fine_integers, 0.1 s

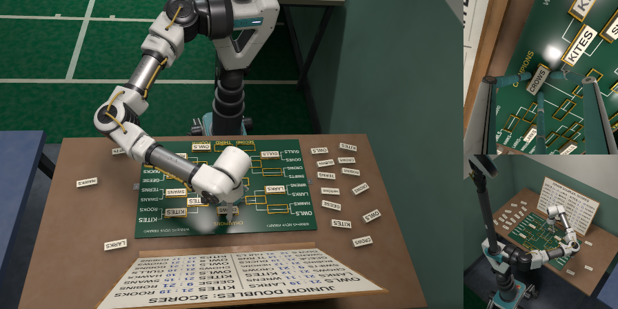R 589 -156 827, 3 2 -100, -98 18 -3, 49, tips 0 -31 199, 27 15 199, -27 15 199. Base. Camera 887 -286 1743, -47 18 -87, 23 97 8
58894,-15590,82741,-19880,23862,-54,4866,0,-3076,19942,2680,1543,19933,-2652,1506,19936,0,0,0

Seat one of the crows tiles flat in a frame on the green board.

58871,-15507,83652,-19949,23947,59,4842,0,-3115,19940,2669,1541,19940,-2634,1494,19936,-11,-4,-2
